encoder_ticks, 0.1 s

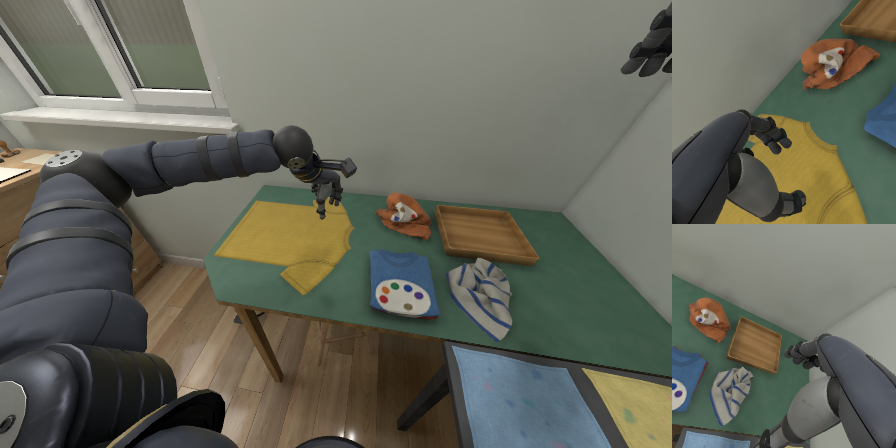R joints 144 32 -94 82 -76 97 -129, 492 -140 1349, 0 0 -100, 100 0 0, 96, tips 15 -12 123, 21 106 124, 4 106 125, -13 107 122, -28 104 102. L joints 106 60 -98 112 70 -70 55, 560 259 1021, 0 0 -100, -100 0 0, 51, tips 15 -14 124, 24 -80 126, 7 -81 125, -10 -40 65, -21 -39 59. Torso joints 652. Base. Head 25 40. Camera 130 36 1373, 69 32 -64, 42 -91 0
3687,2409,976,2984,1181,3148,578,96,15,-12,123,21,106,124,4,106,125,-13,107,122,-28,104,102,3258,2734,931,3318,2843,1250,2678,51,15,-14,124,24,-80,126,7,-81,125,-10,-40,65,-21,-39,59,652,0,0,2048,2333,2503

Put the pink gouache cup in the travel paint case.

3686,2410,975,2984,1180,3147,577,96,15,-12,123,21,106,124,4,106,125,-13,107,122,-28,104,102,3257,2732,931,3317,2842,1250,2679,52,15,-14,124,24,-80,126,7,-81,125,-10,-40,65,-21,-39,59,652,-1,0,2041,2332,2503
